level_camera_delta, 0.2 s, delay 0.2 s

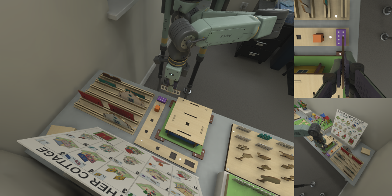R 102 495 385, 0 100 0, 44 0 90, 3. Base. Camera 621, 0 83 55, 100 1 0

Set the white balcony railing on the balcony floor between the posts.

R584489451500500499497 B500500500
